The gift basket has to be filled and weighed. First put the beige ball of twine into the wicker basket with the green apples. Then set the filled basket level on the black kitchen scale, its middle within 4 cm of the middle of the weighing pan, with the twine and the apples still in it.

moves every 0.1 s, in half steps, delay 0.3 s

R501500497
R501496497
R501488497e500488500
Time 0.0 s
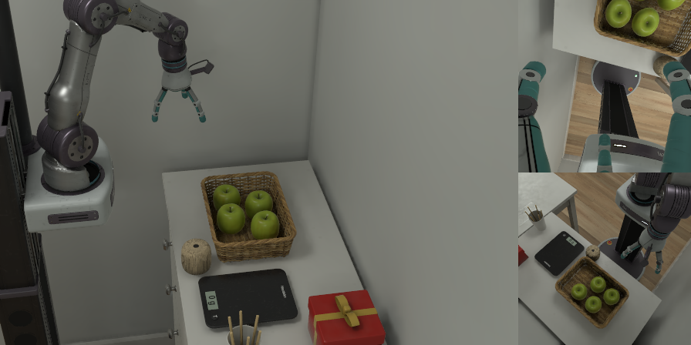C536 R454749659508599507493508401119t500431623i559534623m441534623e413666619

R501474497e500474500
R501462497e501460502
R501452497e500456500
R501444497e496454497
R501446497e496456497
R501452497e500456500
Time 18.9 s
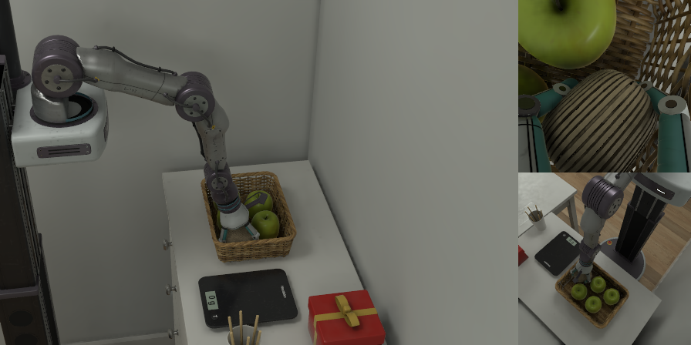C536 R497824621530595505495507400053t500465622i524514622m469518623e465715615

Ri497498499m512486496
Rm512486496
R497498499m512486496
Rm512486496
Rm512486496
Rm512486495
Rm512486495
Rt500505500i498499500m508492498
Rt500501500i499500500m501499500
Rt500498500i502501500m499501500
Rt500497500i503502500m497502500
Rt500493500i511506500m494503500
Rt500481500i520511500m484509499
Rm484509499
Rt500492500m492505500
Ri505503500m499501500
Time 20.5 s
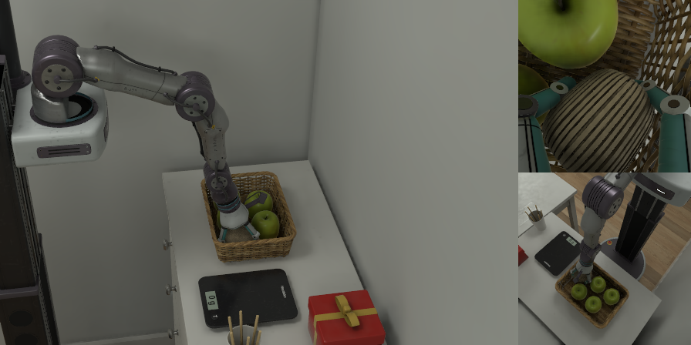C536 R497824622530595505495507400062t500460622i528516623m465520623e466715615

Rm502499500
Rm502499500
hold
Ri501501500
hold
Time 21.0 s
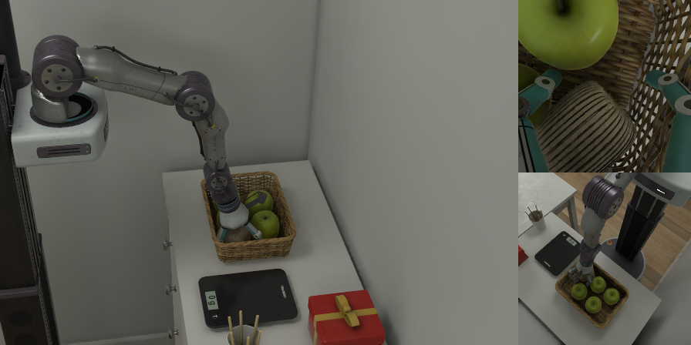C536 R497824622530595505495507400093t500447623i545526623m453527623e466715615

hold
hold
hold
hold
Ri502501499
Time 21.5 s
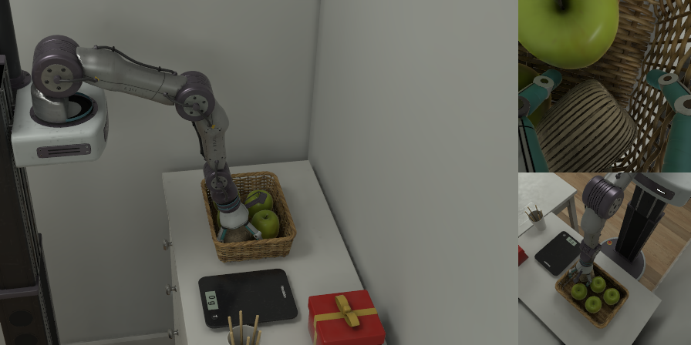C536 R497824622530595505495507400093t500447623i545526623m454527623e466715615

hold
hold
hold
hold
Ri502501500
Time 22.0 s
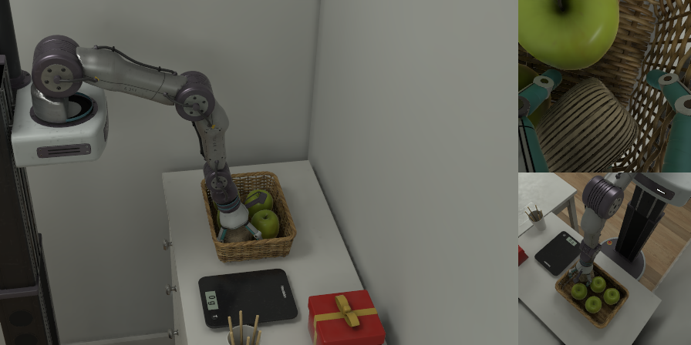C536 R497824622530595505495507400093t500447623i545526623m454527623e466715615

hold
hold
hold
hold
hold
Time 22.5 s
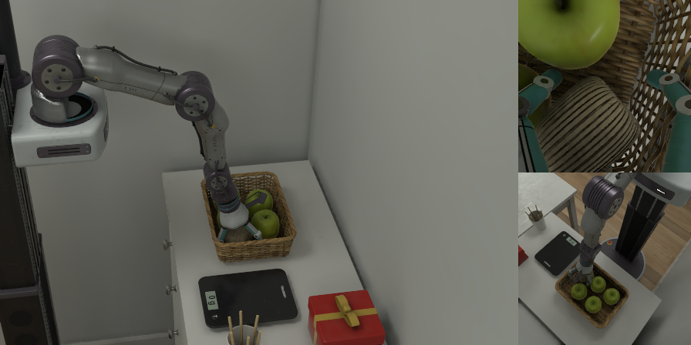C536 R497824622530595505495507400093t500447623i546526623m454527623e466715615

hold
hold
hold
hold
hold
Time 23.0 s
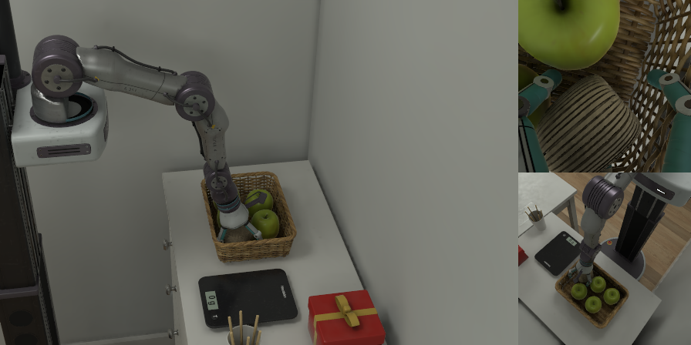C536 R497824622530595505495507400093t500447623i546527623m454527623e466715615

hold
hold
hold
hold
hold
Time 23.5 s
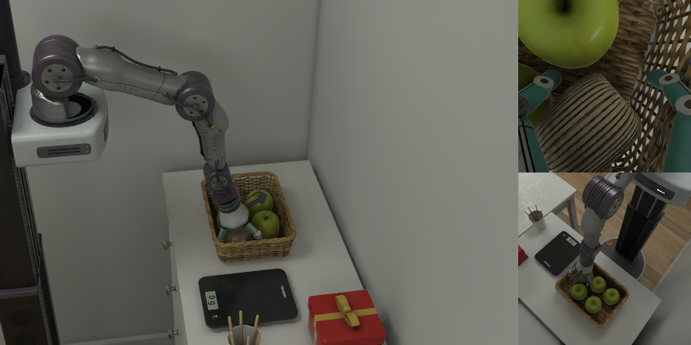C536 R497824622530595505495507400093t500447623i546527623m454527623e466715615

hold
hold
hold
hold
hold
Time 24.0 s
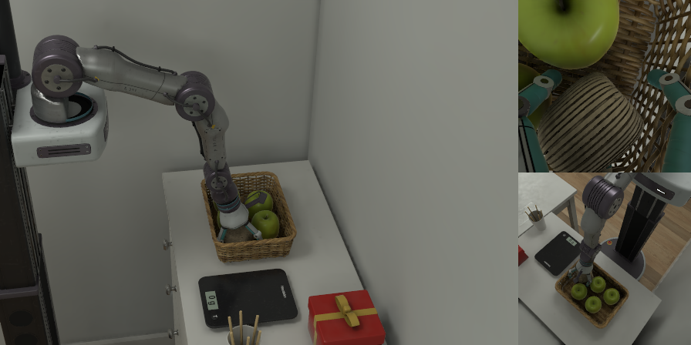C536 R497824622530595505495507400093t500447623i546527623m454527623e466715615

hold
hold
hold
hold
hold
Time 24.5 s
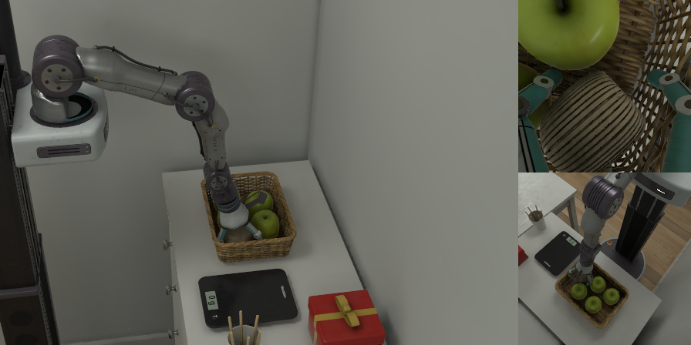C536 R497824622530595505495507400093t500447623i546527623m454527623e466715615

Ri501500500
hold
hold
R498484496
R496460496
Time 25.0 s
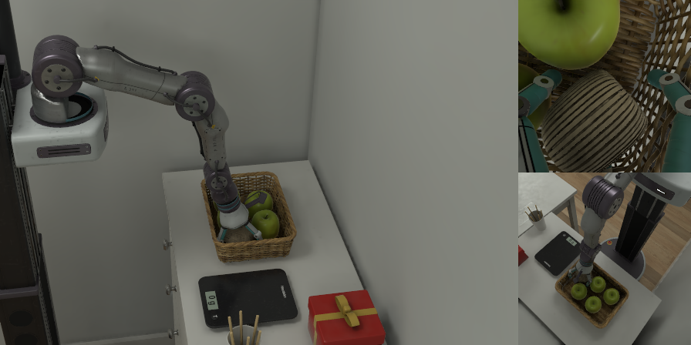C536 R497824622530595505495507400093t500447623i546527623m454527623e466715615

R492436497501500497500
R486418498i499500500
R479412499501498493500
R476416501502498490500
R480440501502498490500
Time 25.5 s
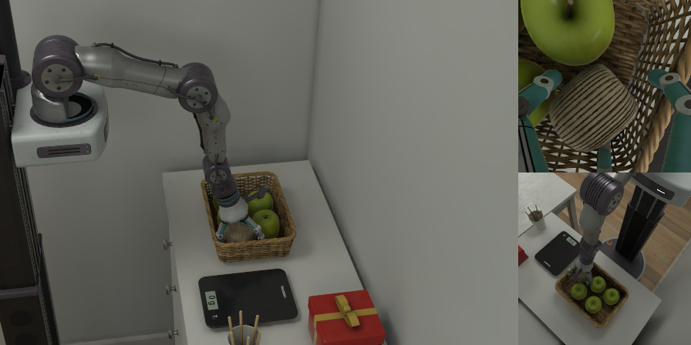C536 R496818621531595506495507400094t500447623i547527623m454527623e467707616

R488470499
hold
hold
hold
hold
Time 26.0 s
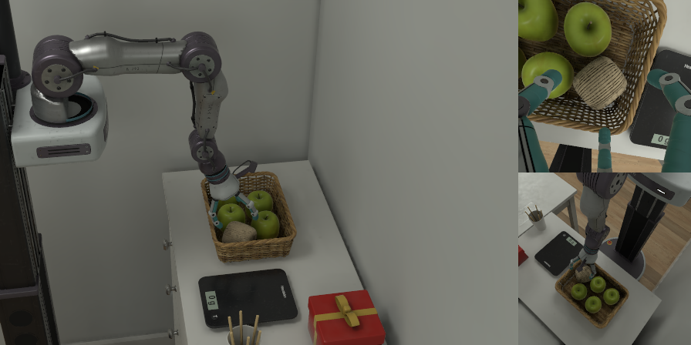C536 R492801622537593507497509400093t500447623i546527623m454527623e469691617

R482504513499488494500t500507500i494496500m507496500
R463510530496474488500t500512500i490494500m511494500
R452512538496466487500i490494500m511494500
R451512540496464487500t500507500i490494500m511494500
R451512540496464487500t500504500i490494500m511494500
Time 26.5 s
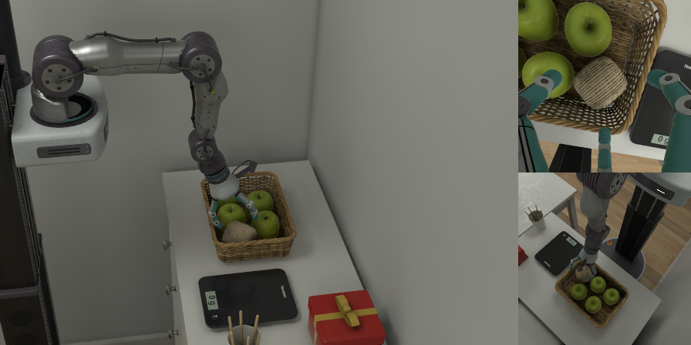C536 R491801623538592508500509400090t500448623i545526623m455526623e469692618

R453512539496464484500t500504500i490494500m510494500
R454512539496466484500t500508500i490494500m509495500
R454512539497466486500t500511500i495497500m504498500
R456510538497466486500t500511500i496498500m503498500
R455510536497466486500t500502500i495497499m505497499
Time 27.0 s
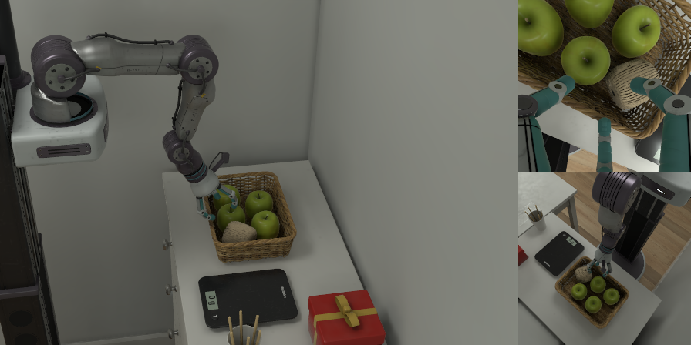C536 R480804633545588516530502405058t500460623i530517623m471517623e466699627

R457510535497468486500t500503500i498499500m502499500
R462510530498470487500t500503499i496497498m504498499
R476506519498482492500t500509498i491495497m508495497
Rt500501500i498499500m502499500
Rt500499501i504502501m497502501
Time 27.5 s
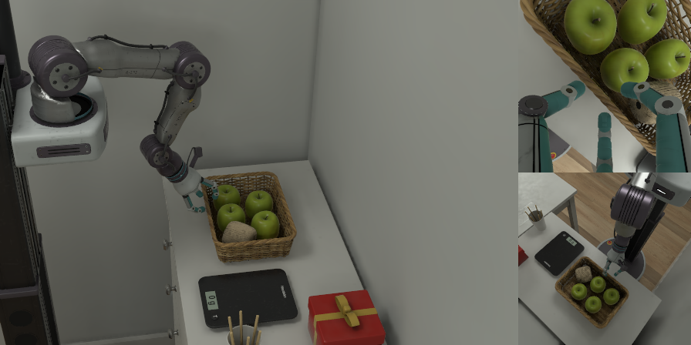C536 R469807643550583527556493417040t500471623i522513623m478513623e460708637

R501500497500500500500
hold
R502508499t500498501i503502501m497502501
R510524502t500498500
R515538504
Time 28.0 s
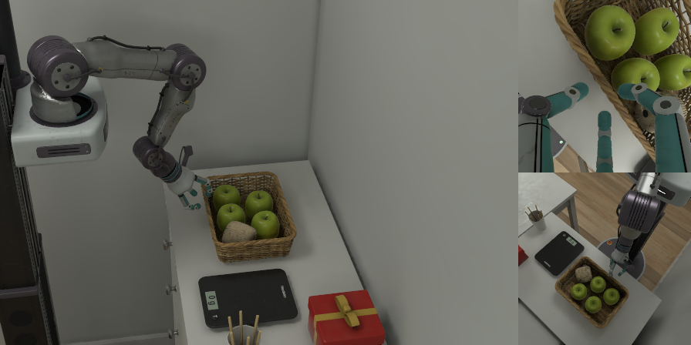C536 R466808646550581530562491422036t500474623i521512622m479512622e458710640

R521544503500502500500
R516546501
R508546498
R503542496
R503536496
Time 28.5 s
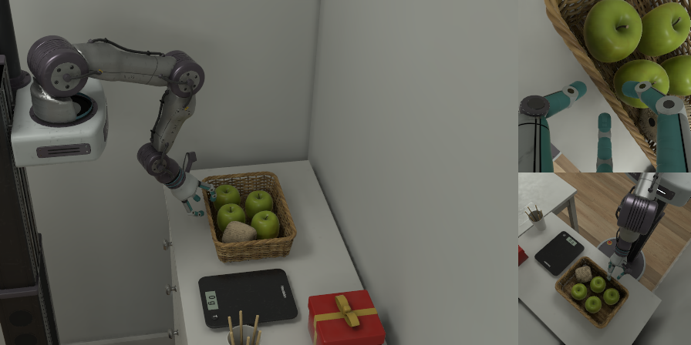C536 R469815647550581530562491422042t500472623i524514623m476514623e457715639

R504528498
R504518498
R503510496
hold
hold
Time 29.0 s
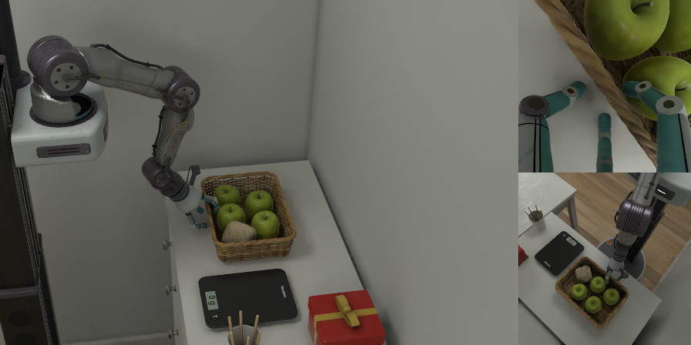C536 R471825647550581530561490422042t500472623i524514623m476514623e454723637

hold
hold
Ri501501500
R503500496
hold
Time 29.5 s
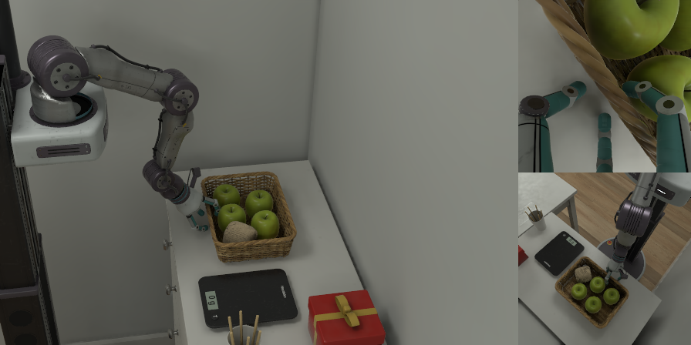C536 R471826647551581530561490422042t500472623i524514623m476514623e454725636

hold
hold
hold
hold
hold
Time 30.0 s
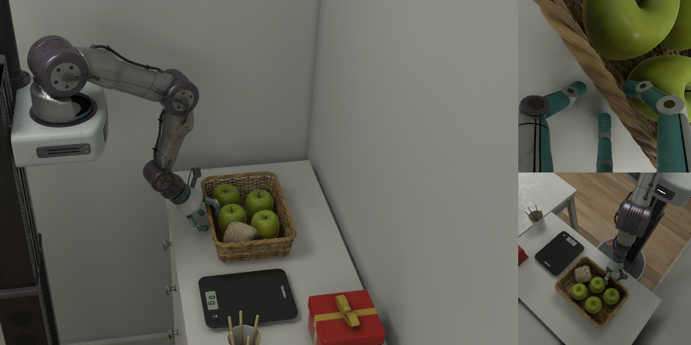C536 R471826647551581529561490422042t500472623i524514623m476514623e454725636

Ri501500499
Rt500502501i498499500m503499500
Rt500504500i496498500m505497500
Rt500505500
Rt500506500i496498500m505497500
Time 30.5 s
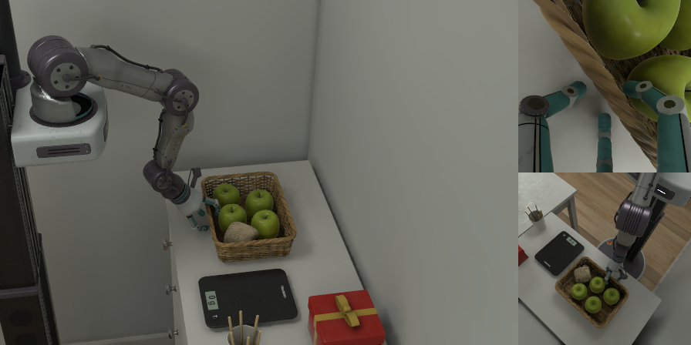C536 R472826647551581529561490422042t500472623i524514623m476514623e454725636

Rt500505500i496498500m505497500
Rt500505500i496498500m505497500
Rt500505500i496498500m505497500
Rt500505500i496498500m505497500
Rt500505500i496498500m505497500
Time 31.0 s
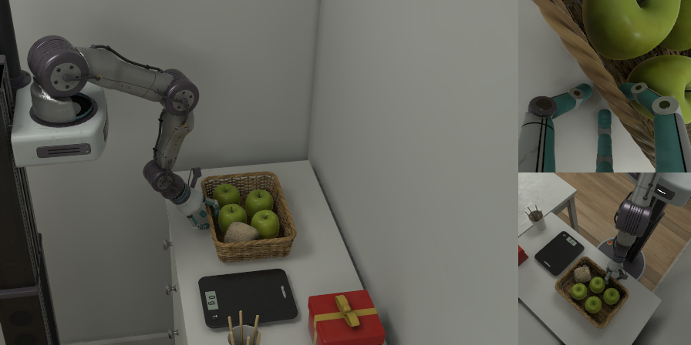C536 R472826647551581529561490422030t500479623i520511623m482510623e454725636

Rt500505500i496498500m506497500
Rt500505500i496497500m506496499
Rt500505500i496497500m507496499
Rt500505500i499500500m508496499
Rt500506499m508495498
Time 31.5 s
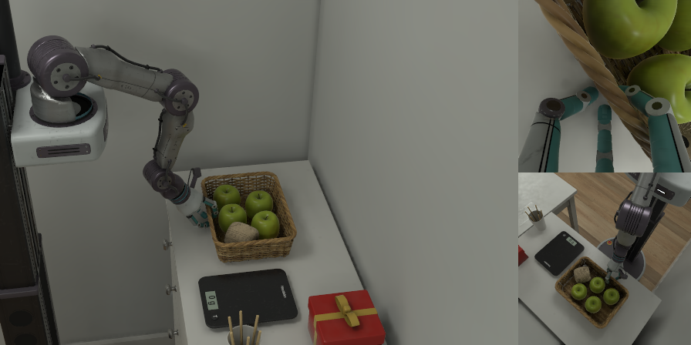C536 R471826647550581529561490422017t500486623i514508623m487507624e454725636

Rt500506499m508495497
Rt500506499
Rt500508496i488493494m515491491
Rt500516489i476486484m525485480
R504498500501500497500t500523481i467481472m533481467
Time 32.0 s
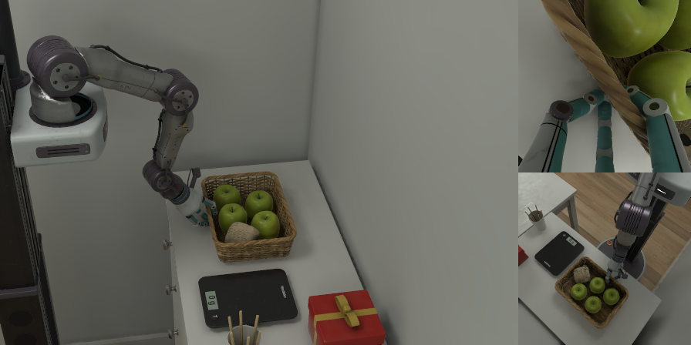C536 R471826647550581529561490422010t500492624i514508624m491505626e454725636

Ri467481471
Rt500519484
R505496497501500497500t500518485
Rt500518486
hold
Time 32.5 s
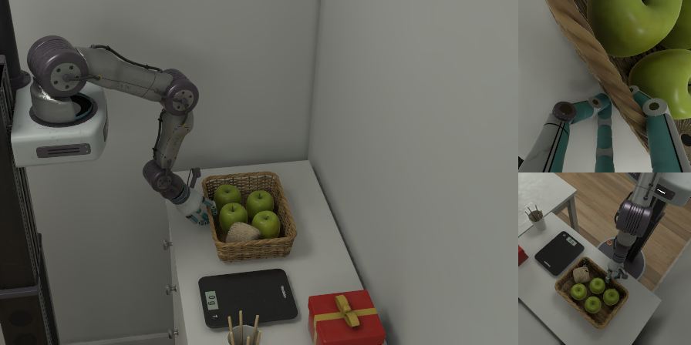C536 R471827647550581529562490422002t500498620i514508624m495503624e454725636

R504492496500498496500
R505478493495492494500
R509464487491486491500
R517464476486482489500
R526472467483482488500
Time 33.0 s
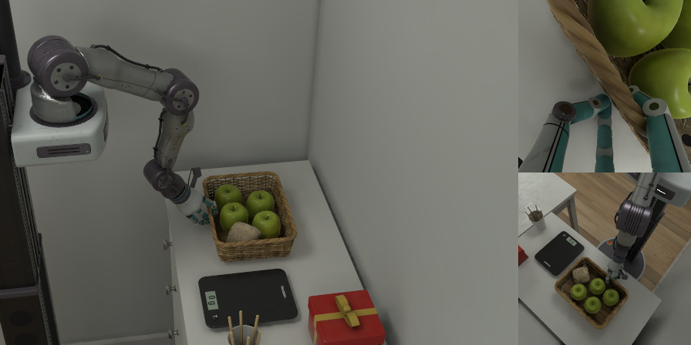C536 R471826647550582529562490422002t500499620i514508624m495503624e454724636

R530480462480480488500
R532480461479478486500
R532476461481480485500
R526464467485484488500
R515456477492490488500
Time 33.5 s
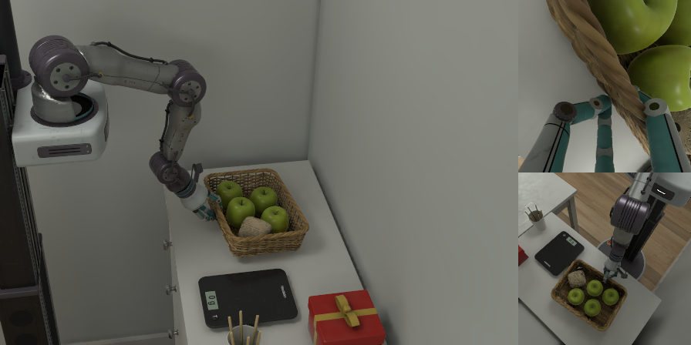C536 R475821644549584525571478433002t500500619i515508624m495503623e458717634

R508456485497494490500
R502472490
hold
R500494496
R500494496504500491500
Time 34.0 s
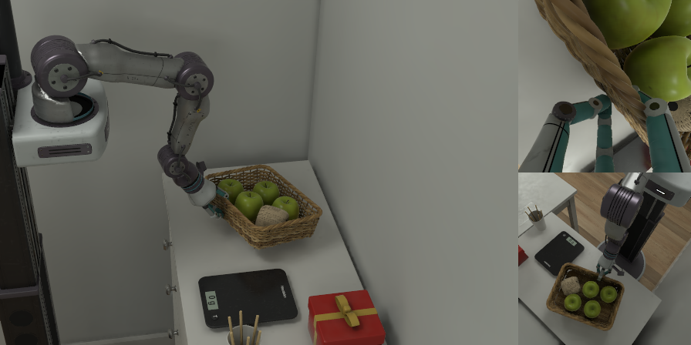C536 R480813638549585520578468446002t500499619i515509624m495503623e463709630

R498494496505500488500
R498494496505500488500
R498494496505500488500
hold
hold
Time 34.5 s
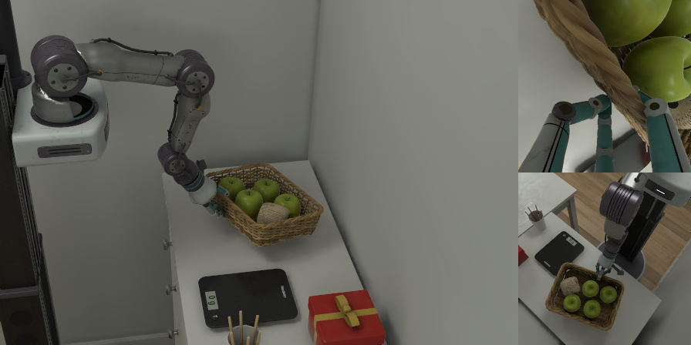C536 R481813638550584520578467446002t500499619i515509624m495503623e463709630

R494494479504506491500
R487494457505512488500
R484494437505518488500
R484494423505522488500
R485494411505528488500
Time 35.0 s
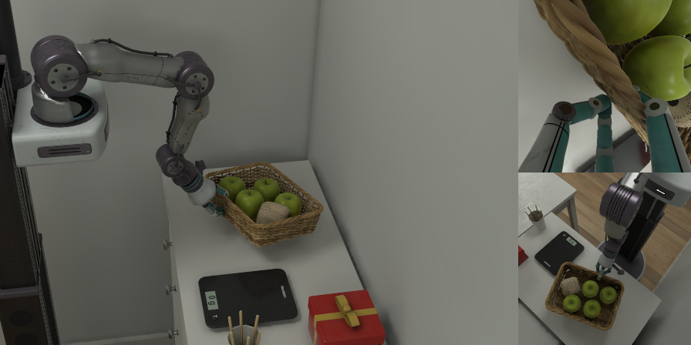C536 R480812637552583521576466445002t500499619i515509624m495503623e463710629

R487496403505532488500
R494498400504534487500
R499500400504534487500
R504500402504534487500
R509500406503534487500
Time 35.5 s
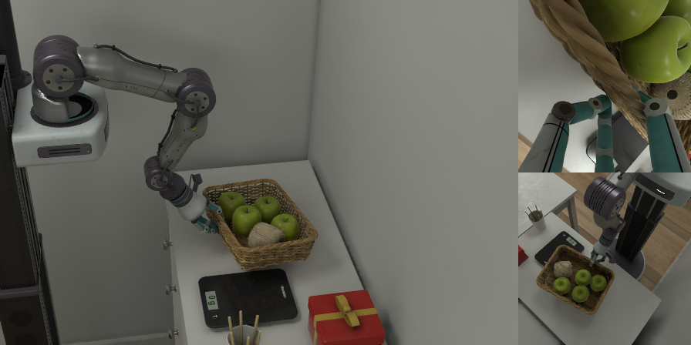C536 R477813618558581511562465430002t500499619i515509624m495503623e466714615

R512500418503528487500
R512500431503522487500
R512498445503518487500
R512496456501512488500
R507496474501506488500
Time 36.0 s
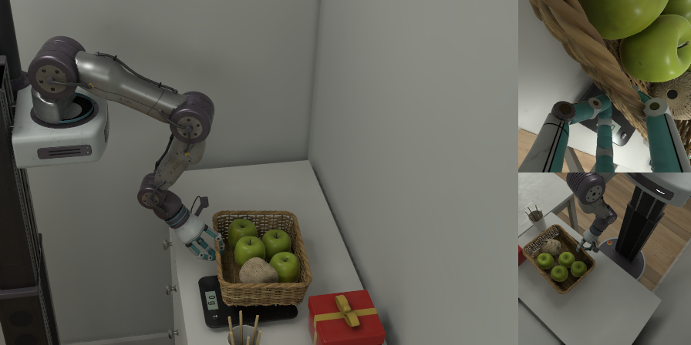C536 R478814595561579494539463416002t500499619i515509624m495503623e466717596

hold
hold
R498494501500498491500
R498494501
R497500499499498489500
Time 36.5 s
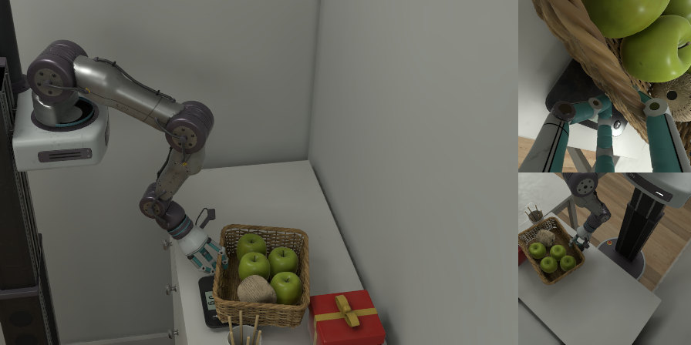C536 R481815585562577487528462412002t500499619i515509624m495503623e465717588

R499514498
R501522497499500489500
R501522497
R499516498501500493500
R497514499501500497500
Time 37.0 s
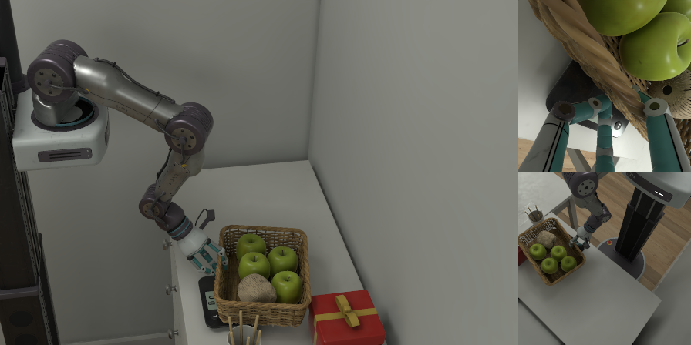C536 R481816585563577487529461412002t500499619i515509624m495503623e464719588

R497508499500500500500
R493504499
R491502500
Rm530483469
hold
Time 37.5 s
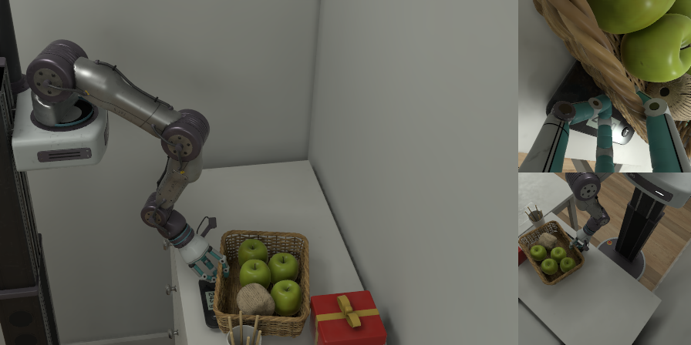C536 R481821585562577487528462412002t500499619i515508624m495503623e463723588

hold
R497508499501500506500t500513490i469482475m527485474
Rt500498498i483490488m511494489
R497506499500500504500t500480504i502501497m489506499
Rt500474505i509505499m481511500
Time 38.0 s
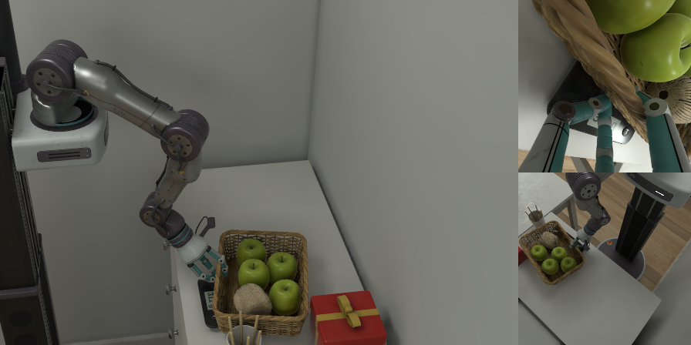C536 R481821585562577487528462412002t500499619i515508624m495503623e463723588

R497504499t500478505i511506500m481511502
Rt500488502
Ri504502500m494503500
Rm498501500
R497488499i499500500
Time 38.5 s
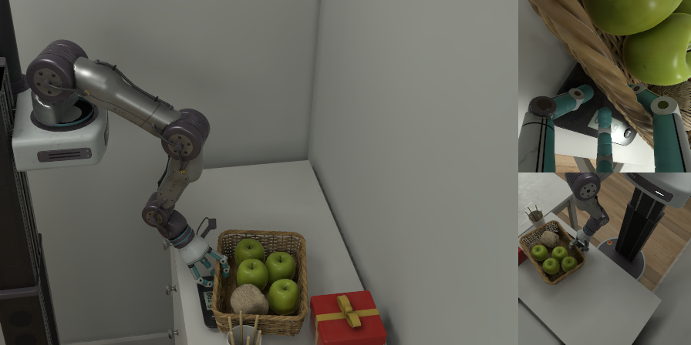C536 R481822585560579487530463412032t500477623i521512623m482511623e463723588

R493470499
R488448499
R484430499
R473420500500502496500
R457420504498502492500
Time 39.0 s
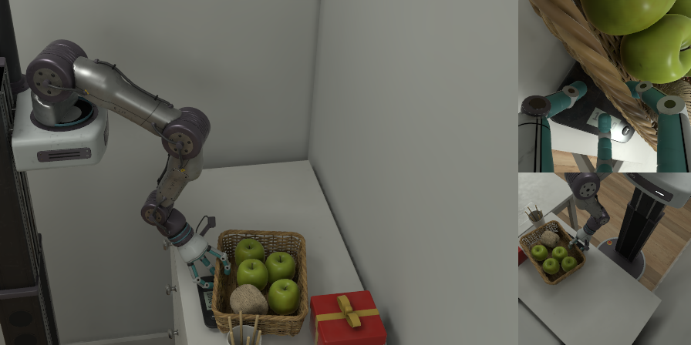C536 R480819585560579487529463412042t500472624i524514623m476514623e464721588

R446430509498500487500
R446446509496500484500
R459466507497500486500
R477484503
hold
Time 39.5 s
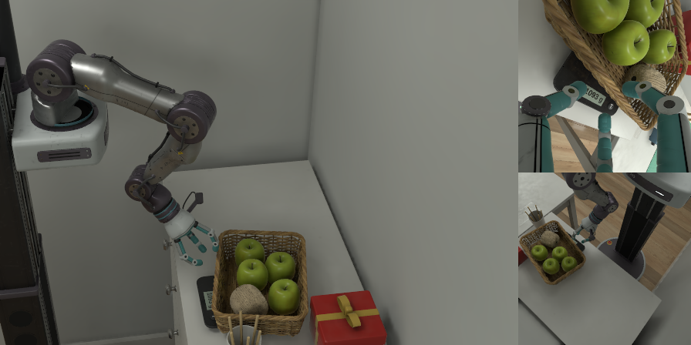C536 R472801586563576486527461412042t500472624i524514623m476514623e467711587

hold
hold
hold
hold
R497500499
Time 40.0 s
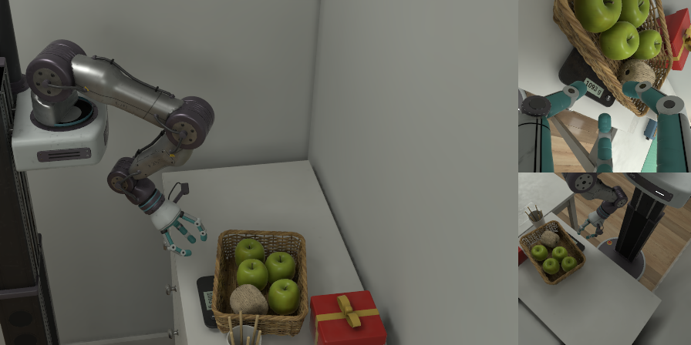C536 R467797587568572485525458412042t500472624i524514623m476514623e466714587

hold
hold
hold
hold
hold
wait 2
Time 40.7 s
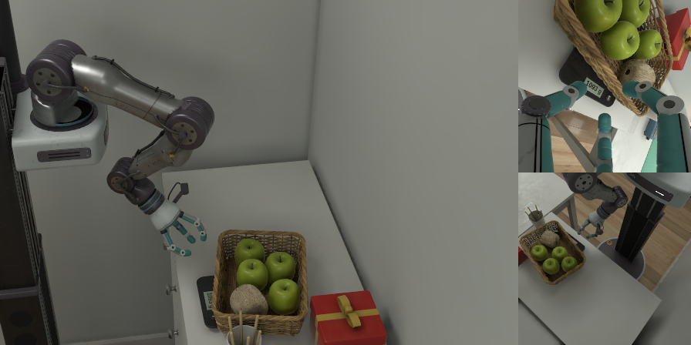C536 R466797587568572485525458412042t500472624i524514623m476514623e466714587

hold
hold
hold
hold
hold
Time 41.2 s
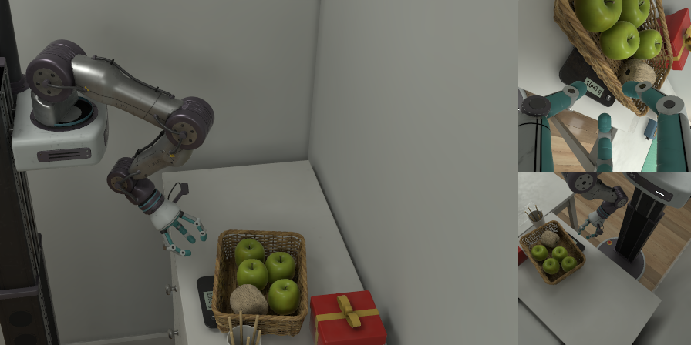C536 R466797587568572485525458412042t500472624i524514623m476514623e466714587

done
